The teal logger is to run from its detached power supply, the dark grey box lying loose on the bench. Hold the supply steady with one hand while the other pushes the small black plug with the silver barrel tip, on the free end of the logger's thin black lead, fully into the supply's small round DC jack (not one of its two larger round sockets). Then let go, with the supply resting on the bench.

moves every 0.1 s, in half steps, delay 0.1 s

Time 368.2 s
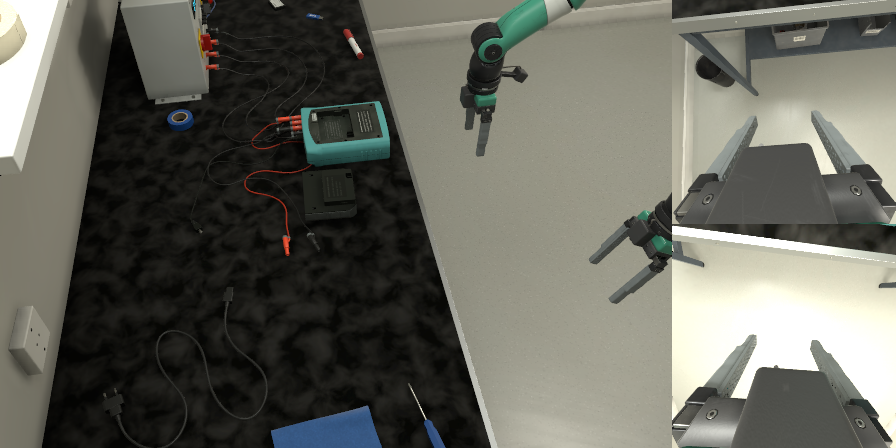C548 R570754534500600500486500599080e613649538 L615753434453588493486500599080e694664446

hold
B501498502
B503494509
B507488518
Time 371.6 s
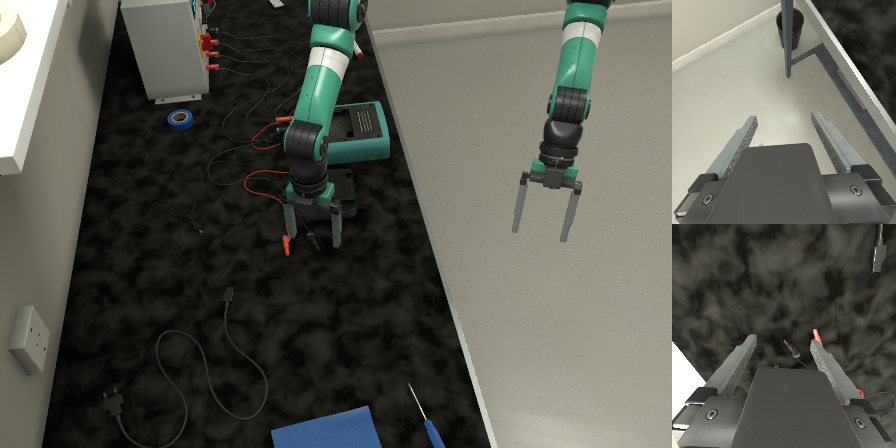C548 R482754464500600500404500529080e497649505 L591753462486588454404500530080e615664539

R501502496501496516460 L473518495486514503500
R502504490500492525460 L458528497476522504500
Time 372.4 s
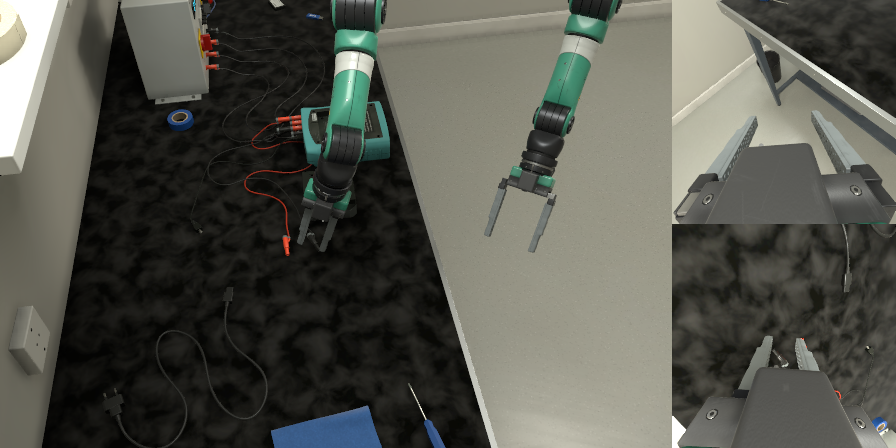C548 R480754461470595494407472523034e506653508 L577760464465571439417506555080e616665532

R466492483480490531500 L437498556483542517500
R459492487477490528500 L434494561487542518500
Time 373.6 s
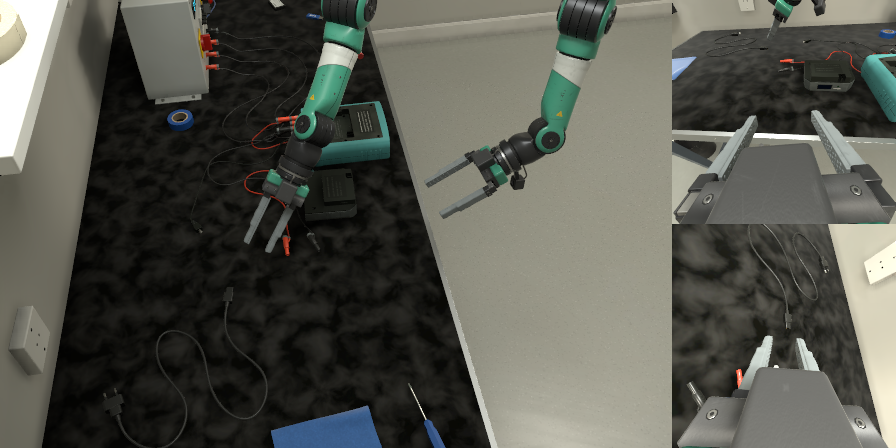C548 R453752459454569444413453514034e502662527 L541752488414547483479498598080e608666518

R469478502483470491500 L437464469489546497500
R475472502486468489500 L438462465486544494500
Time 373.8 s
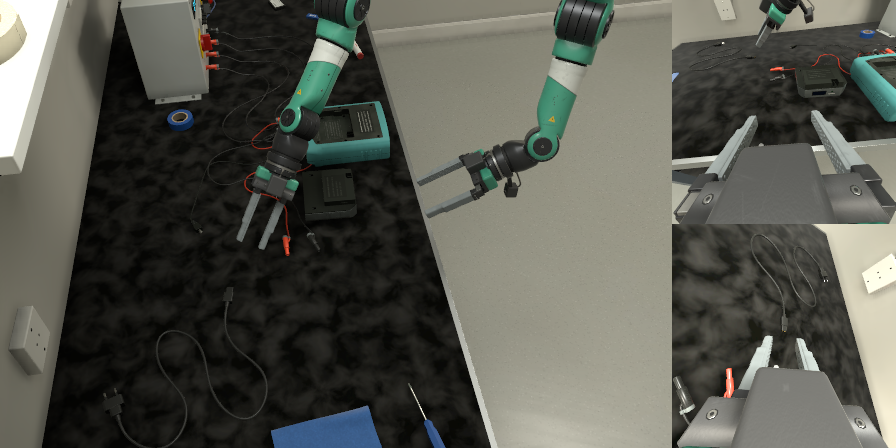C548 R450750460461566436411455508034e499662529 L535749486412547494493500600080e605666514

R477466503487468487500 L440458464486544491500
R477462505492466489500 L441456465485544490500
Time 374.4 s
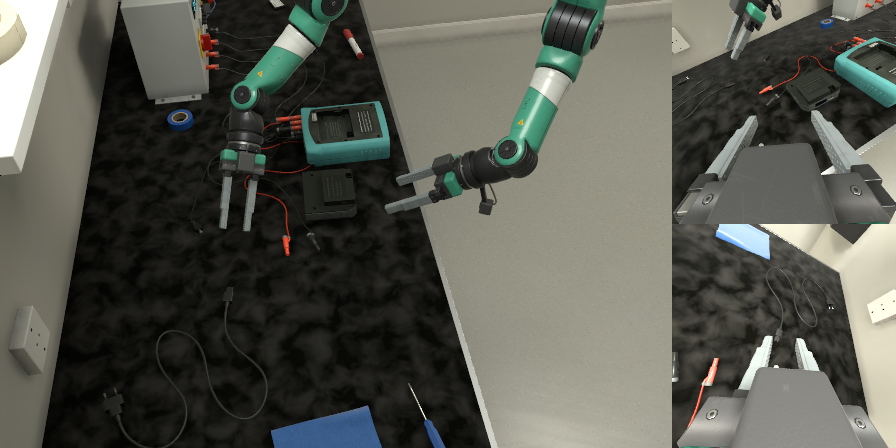C548 R444740461489563423408465484034e489660533 L520737478420556521533512594080e597663502

R471450531510466490500 L443444499486542486500
R468450536516468493500 L445442509486542483500
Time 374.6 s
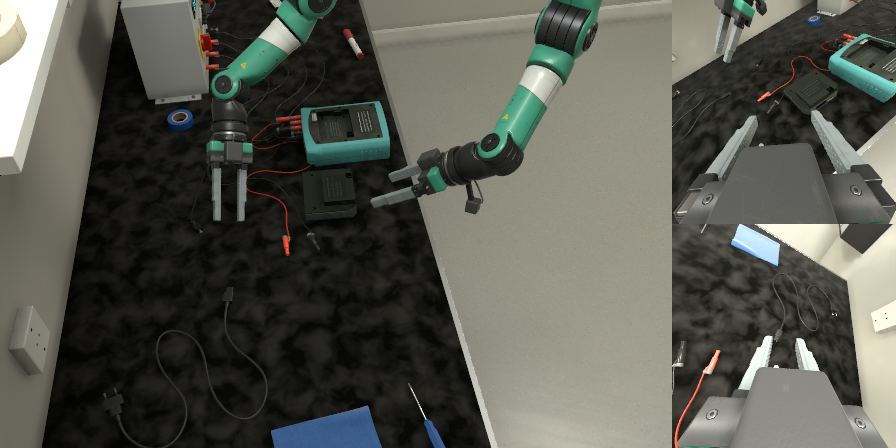C548 R441736464500565424409468473034e484658534 L514732477425560529545515588080e593662499

R464448543520470492500 L446440519486540480500
R460446548524472493500 L447436526486540477500
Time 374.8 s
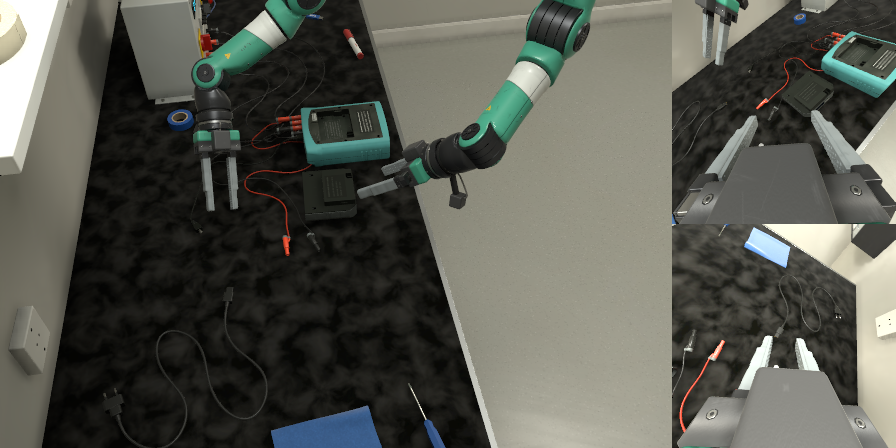C548 R439731467508568427412471463034e480656534 L510727478433565535557516581080e589659496

R457444550528474495500 L451434533486538477500
R454442553531478498500 L454432542485538476500
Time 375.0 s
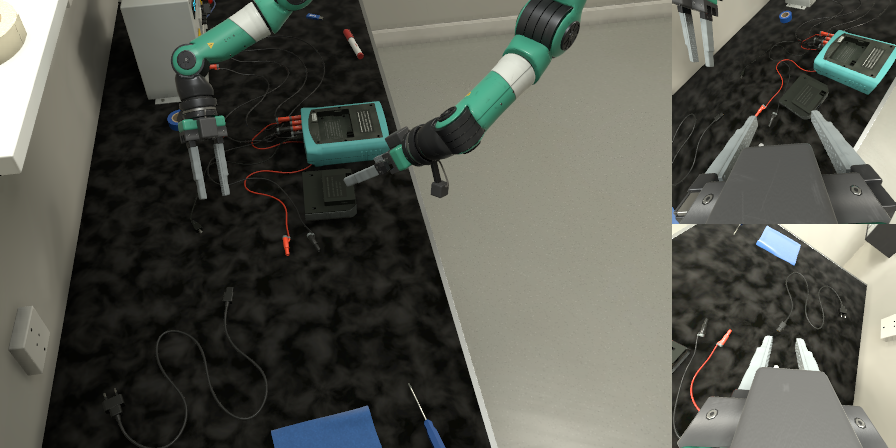C548 R435727471515573433414476454034e475654534 L505721481442571539567515573080e584657495

R451440553534482498500 L458430549485536476500
R448434553535488499500 L461426560485534473500
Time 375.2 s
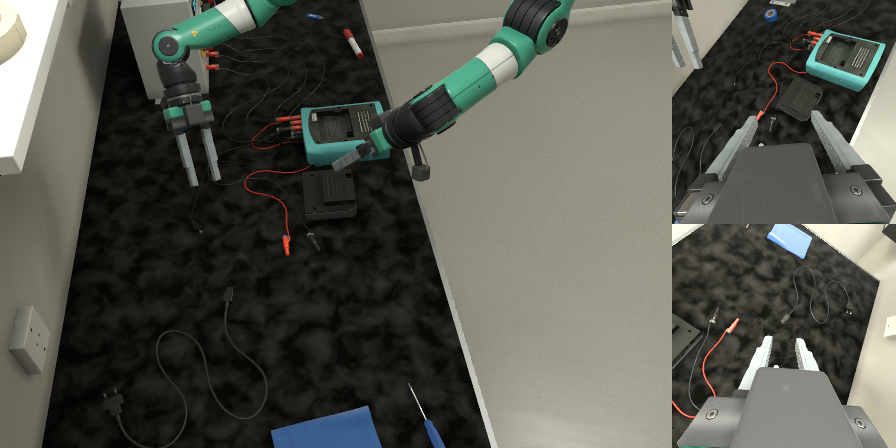C548 R431722476520579442417482447034e471651533 L501716484452577542576513564080e578655494

R448430550535492499500 L467422566485534473500
R447426549535496502500 L474416576483532471500
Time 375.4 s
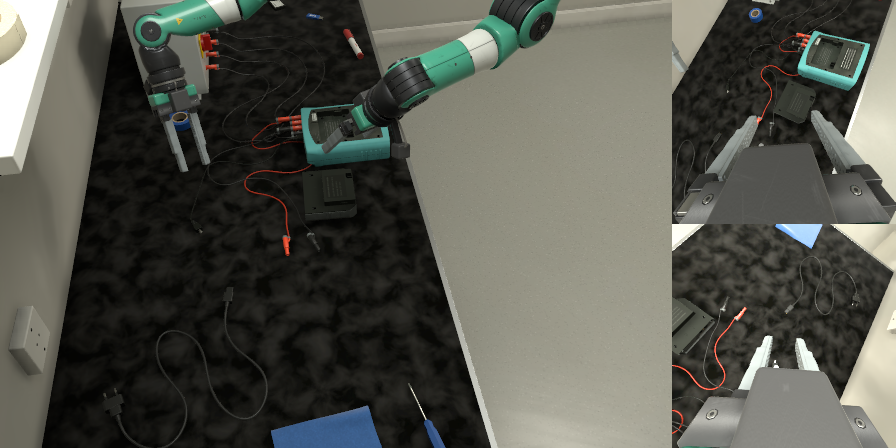C548 R426716481522585451419488443034e467648532 L498709489463583542583509555080e572652495

R448424545537498503500 L479416579483530471500
R456432535530500505500 L485426573485526476500
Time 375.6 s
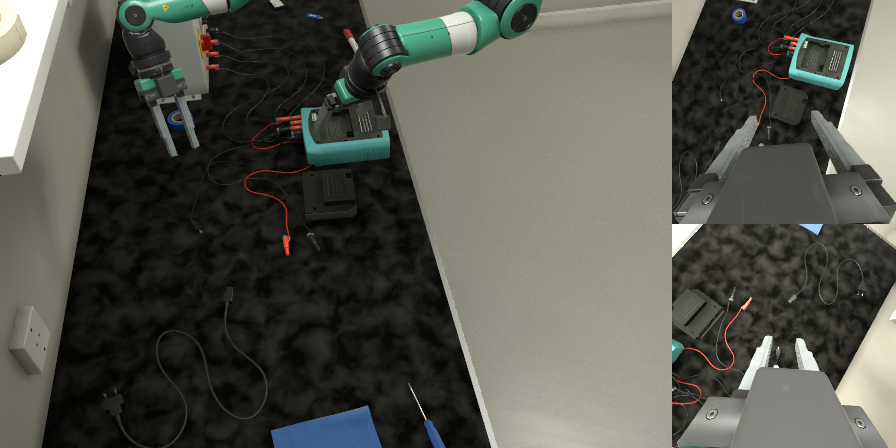C548 R422710486522589461420494441034e464644531 L495702496474588540588505547080e566648497

R467446524523500503500 L492442558488520481500
R481468512513500502500 L498466535
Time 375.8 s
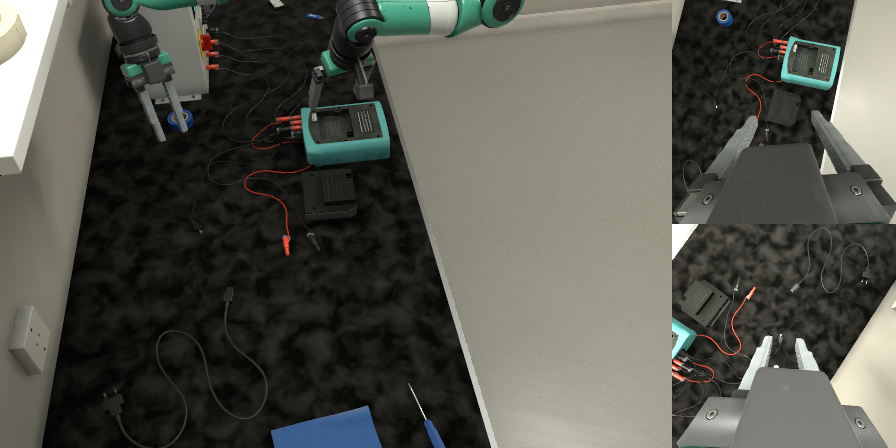C548 R418704489520593469419498441034e461641530 L494695502483591537592500540080e560645500

R493486504507500502500 L498484516497504494500
hold
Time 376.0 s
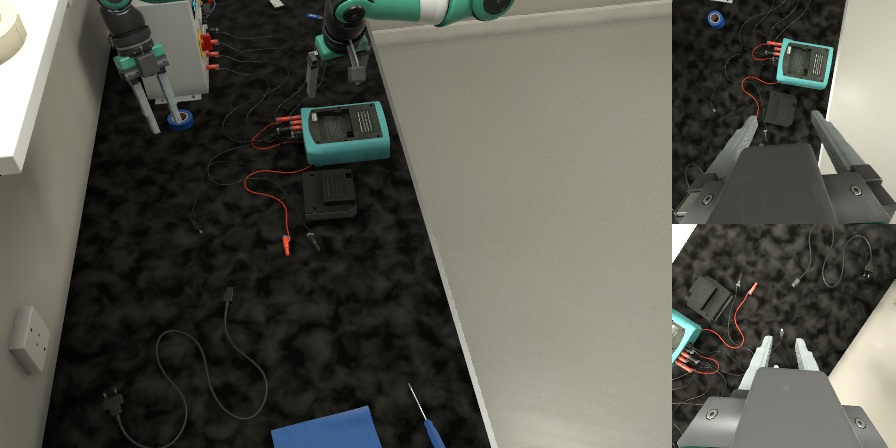C548 R416701490520594473419500441034e459639529 L494692505487592536593498537080e557643502

L500500500
hold
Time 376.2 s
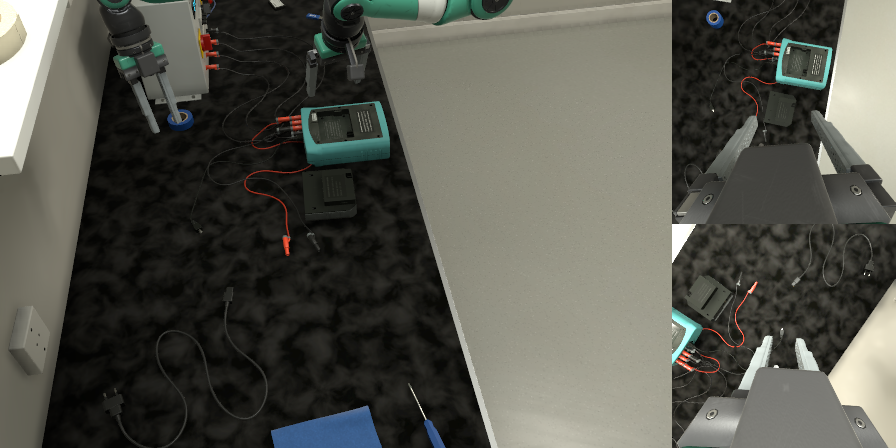C548 R416701490519594473419500441034e459639529 L494692505488593536593498537080e557642502

hold
R500504500 L500506500
R500514500e497512500 L500514500e500514500
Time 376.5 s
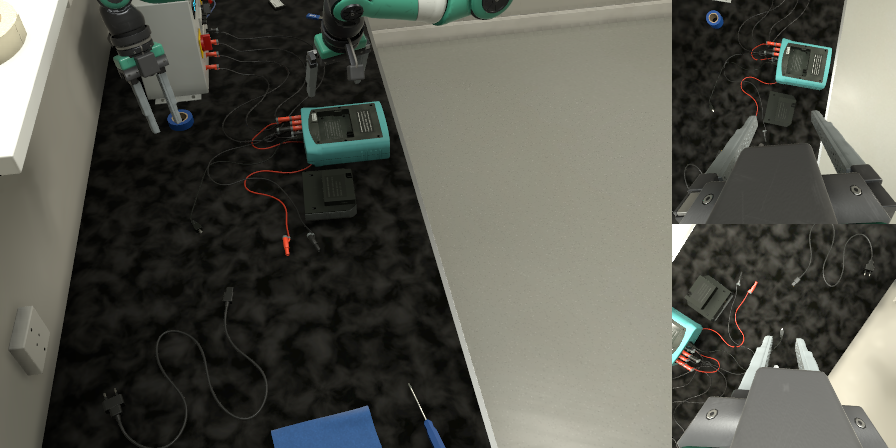C548 R416701490519594473419500441034e459639529 L494692505488593536593498537080e557642502

R500526500e497524500 L500526500e500528500
R500538500e499540499 L500538500e500542500
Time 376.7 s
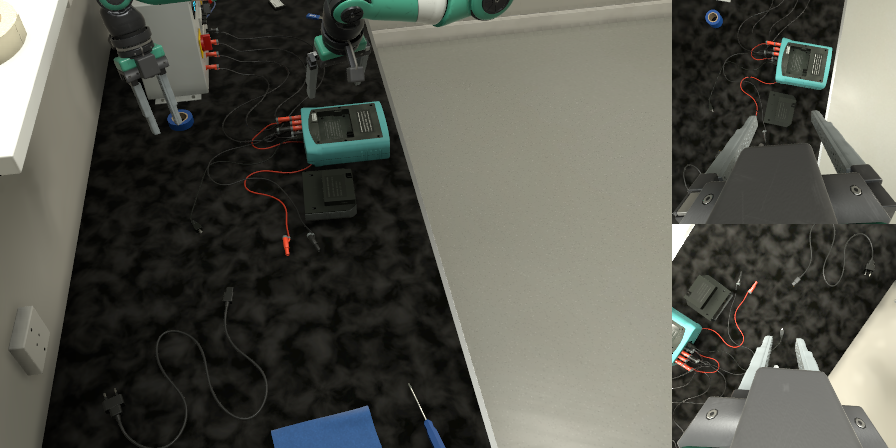C548 R416702490519594473419500441034e459639529 L494694505488593536593498537080e557642502

R500546500e499546499 L500546500e500548500
R500556500e499548499 L500558500e501552501
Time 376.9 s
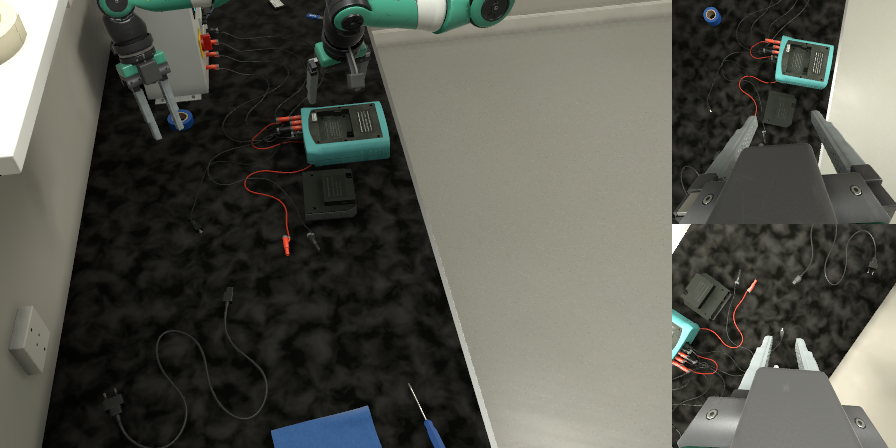C548 R416706490519594473419500441034e459642529 L494697505488593536593498537080e557646502

R500562500e497548500 L500562500e501552501
R500558500e499548499 L500558500e501552501
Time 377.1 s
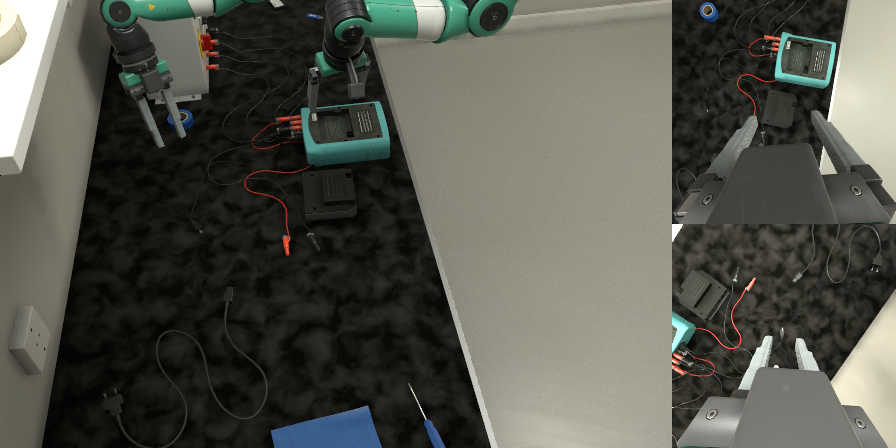C548 R416711490520594473419500441034e459646529 L494702505488592536593497537080e557650502

R500552500e499548499 L500552500e500550500
R500546500e500548500 L500546500e500548500
